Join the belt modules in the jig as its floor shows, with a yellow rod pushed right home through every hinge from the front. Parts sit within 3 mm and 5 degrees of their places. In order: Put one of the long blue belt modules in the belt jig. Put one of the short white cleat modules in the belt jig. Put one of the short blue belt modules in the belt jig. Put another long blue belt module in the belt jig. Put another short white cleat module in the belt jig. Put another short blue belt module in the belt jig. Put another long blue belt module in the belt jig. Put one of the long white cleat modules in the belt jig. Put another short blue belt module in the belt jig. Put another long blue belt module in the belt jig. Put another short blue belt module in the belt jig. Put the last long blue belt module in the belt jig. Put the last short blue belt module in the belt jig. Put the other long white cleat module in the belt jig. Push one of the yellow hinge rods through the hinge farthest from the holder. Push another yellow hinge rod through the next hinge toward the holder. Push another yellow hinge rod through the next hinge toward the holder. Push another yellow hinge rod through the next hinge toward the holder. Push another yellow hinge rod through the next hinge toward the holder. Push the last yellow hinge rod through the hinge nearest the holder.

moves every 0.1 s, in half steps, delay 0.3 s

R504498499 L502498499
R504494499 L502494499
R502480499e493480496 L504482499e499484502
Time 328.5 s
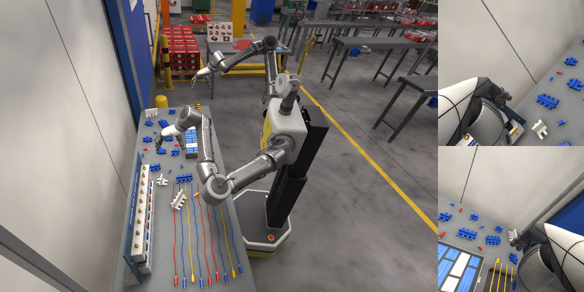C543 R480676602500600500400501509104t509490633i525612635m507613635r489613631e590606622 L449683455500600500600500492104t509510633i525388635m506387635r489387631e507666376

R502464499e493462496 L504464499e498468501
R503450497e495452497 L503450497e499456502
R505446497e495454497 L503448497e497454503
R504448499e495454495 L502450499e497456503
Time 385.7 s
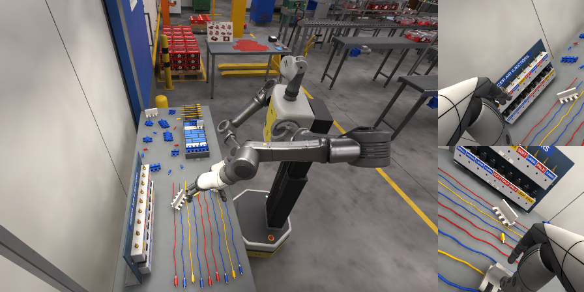C543 R510744445500600499401500490011t515531634i516570636m507546580r489544571e525713535 L498660366500600500600500492104t509510633i525388635m506387635r489387631e609591362

Ri501494500
R502498501t500504500i500494500
Rt500504500i500494500
Rt501504500i501494499
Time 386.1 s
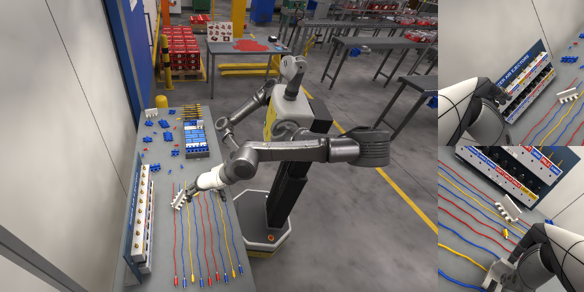C543 R509748446500600501401500489003t516535634i517563636m507547580r489544571e522710536 L497660366500600500600500492104t509510633i525388635m506387635r489387631e609591362

Rt500501500i501497499
Rt501508498i502490497m500500499r500500499
Rt502515495i503484494m500500497r500500497
R502494501t502520492i503479491m500500496
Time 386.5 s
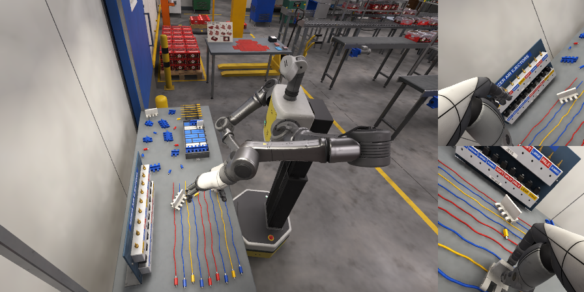C543 R509748446500600501401500489000t516537635i518559636m507547580r489544571e522710536 L497660366500600500600500492104t509510633i525388635m506387635r489387631e609591362

R501472502t502520492r500500497e476470496
R499446504t502520492i501479491m500500497r500500497e455442495
R495422512500494500500t502520493m500500497r500500497e453438504
R487408522500488500500t502520493i500479491m500500497r500501497e461448517
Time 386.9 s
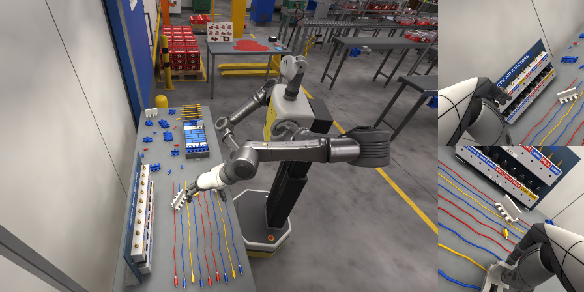C543 R509746446500600500401500489000t517539634i521557636m507547576r489544568e520707535 L498660366500600500600500492104t509510633i525388635m506387635r489387631e609591362

R480420534500480500500t503520493m500500497r500501497e465456538
R471442547500474500500
R463466555501470502500t503520493m500500497r500501497
R460484560501466502500
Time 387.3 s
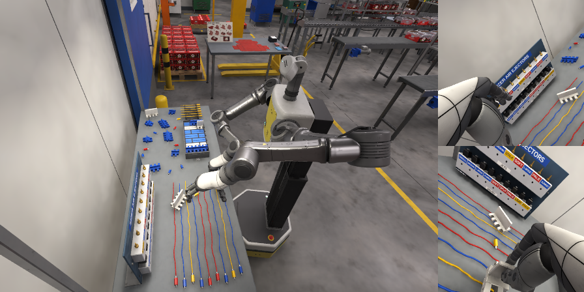C543 R506730450500600500402500481000t517539634i519557636m507547572r489545564e511696540 L497661366500600501600500492104t509510633i525388635m506387635r489387631e609591362

R461494564500464500500
R464498566498464501500m500501498r500501499
R468498565498464501500e502468607
R470498566498464501500e507464604
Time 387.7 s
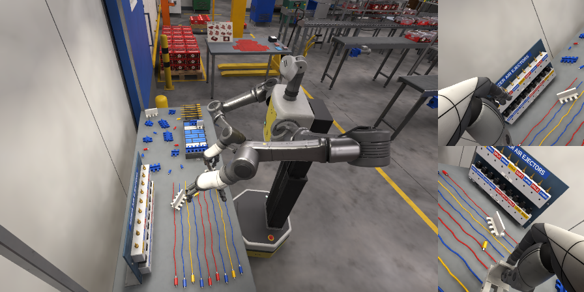C543 R498725462499600500410499457000t517539634i519557636m507547569r489546561e507690560 L497660366500600500600500492104t509510633i525388635m506387635r489387631e609591362

R474498567498464501500e512464600
R477500568498464501500
R479498570500464500500
R482498571500464500500
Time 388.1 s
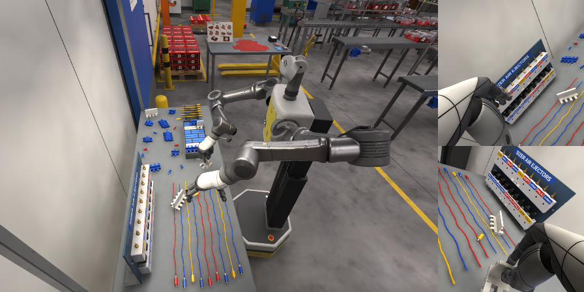C543 R491725476498600499424498435000t517539634i519557636m507548568r489546560e508683582 L497660366500600500600500492104t509510633i525388635m506387635r489387631e609591362

R486498570498464501500
R488500572498464501500
R491500573498464501500
R493500574500464500500t505521492m500501500e524424558
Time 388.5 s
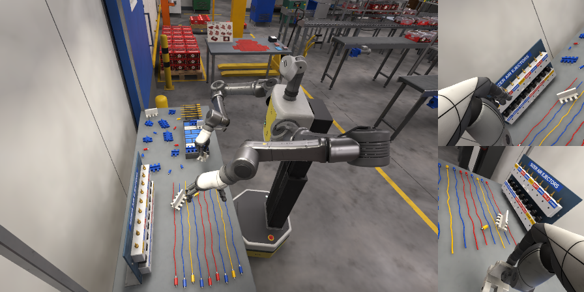C543 R487725490498600498445497417000t517539634i519557636m507548568r489546560e514673601 L497660366500600500600500492104t509510633i525388635m506387635r489387631e609591362

R495498574500464500500e518412545
R497498573500464500500e519414538
R501500574500464500500
R504500576499464498500t505520493
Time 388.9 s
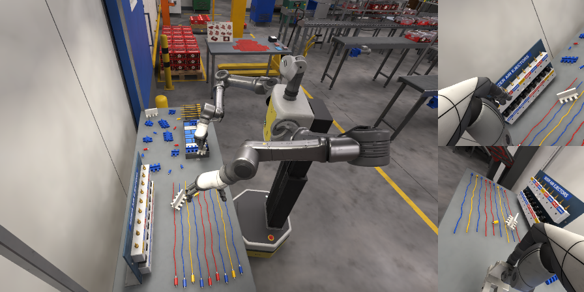C543 R485725506498600497469496405000t517539634i519557636m507548568r489546560e519658614 L497660366500600500600500492104t509510633i525388635m506387635r489387631e609591362

R504500578499464498500t505520493
R506500575502464499500t505520493
R509506566502468499500t506521492
R511516555501472498500t506521492
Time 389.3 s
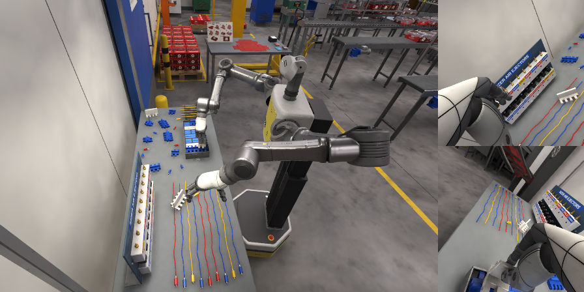C543 R485725521499600495495495400000t517539634i519557636m507549568r489546560e524644620 L497660366500600500600500492104t509510633i525388635m506387635r489387631e609591362

R509528535501482498500t506521492
R506532515501492498500t506520493
R503520503t506520493
R502506501t506520492
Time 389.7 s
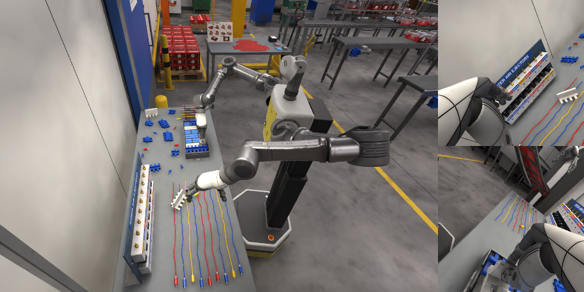C543 R486729533499600494514494401000t517539634i519557636m507549568r489546560e528646624 L498660367500600500600500492104t509510633i525388635m506387635r489387631e609591362

Rt506521492
Rt506520492
R502498501500502500500t506520493
R501500502495512497500t506520493
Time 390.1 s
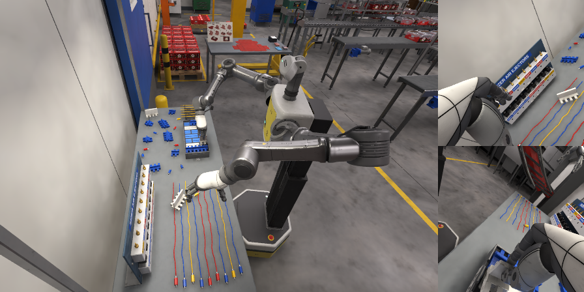C543 R486731533500600495515495401000t517539634i519557636m507549568r489546560e528648624 L497660366500600500600500492104t509510633i525388635m506387635r489387631e609591362

R501502504492522494500t507520493
R503504503495518495500t507520492
R503504503498508499500t507520492
R502506501t507520492
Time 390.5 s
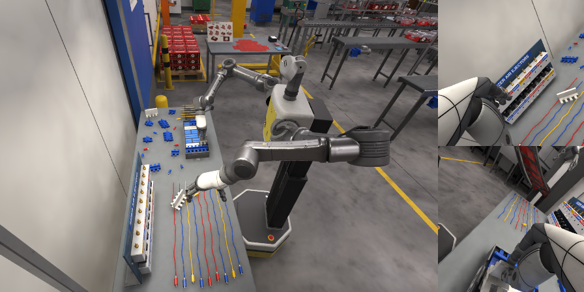C543 R486732533502600492507492401000t517539634i519557636m507549568r489546560e530648625 L497660366500600500600500492104t509510633i525388635m506387635r489387631e609591362

R502510501t507520493
R502514501t507520493
R502514501t507520493
R502514501t507520492e495504495
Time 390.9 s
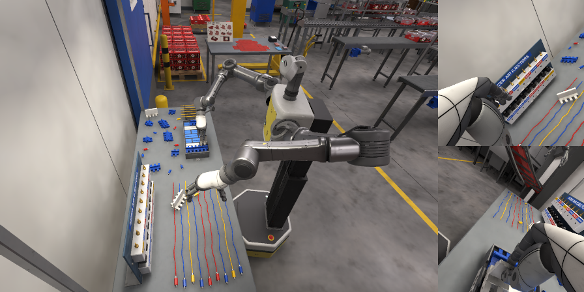C543 R486733533503600491503491400000t517539634i519557636m507549568r489546560e530649626 L497660366500600500600500492104t509510633i525388635m506387635r489387631e609591362

R502514501t507520492
Rt508520492
Rt508520493
Rt508520493
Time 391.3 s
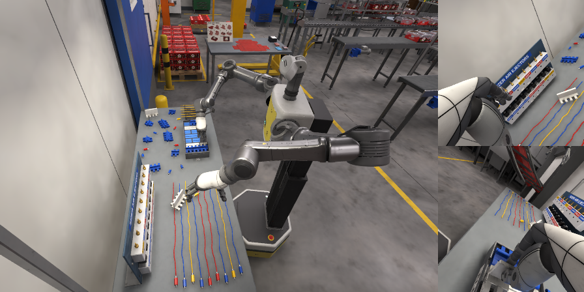C543 R486737533503600491503491400000t517539634i519557636m507549568r489546560e529650625 L497660366500600500600500492104t509510633i525388635m506387635r489387631e609590362

Rt508520493
Rt506515495i501484494
Rt502505498i500495498
R502498501t500499500i501500500
Ri501500500
Ri501500500
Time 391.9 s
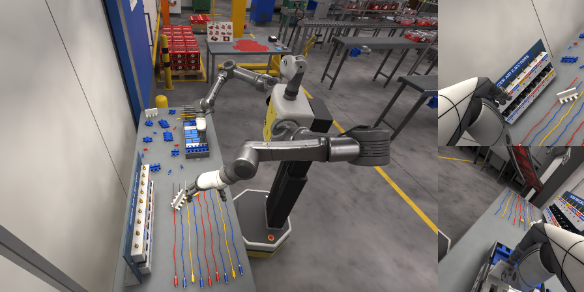C543 R486737533503600491503491400000t517539634i518557636m507549568r489546560e529651625 L497660366500600500600500492104t509510633i525388635m506387635r489387631e609591362

Rt500499500i500501500
R502494501t499497500i500503500
R502472501t499493499i499510499m500499504r500499503
R502448499t499491500i498514500m500499506r500499506
